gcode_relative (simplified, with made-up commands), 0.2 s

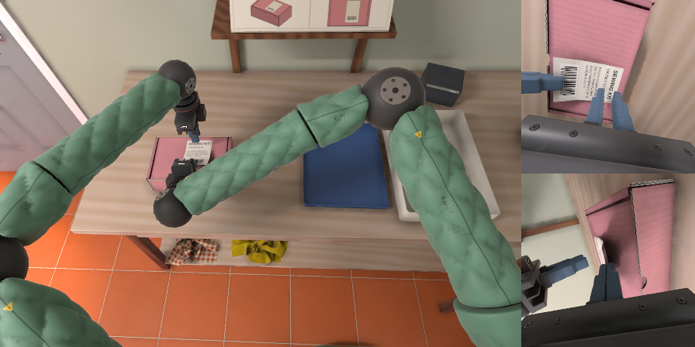R 775 197 106, 82 -29 -50, -47 17 -87, 0. L 856 167 126, 0 0 -100, 94 -34 0, 14. Base. Camera 245 154 856, 50 -14 -86, -33 -94 -3

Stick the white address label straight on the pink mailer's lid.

T1 G91 G1 X-2.0 Y0.5 Z-0.8 A0.0 B0.0 C0.3 S0.4
T2 G91 G1 X0.0 Y0.2 Z-20.5
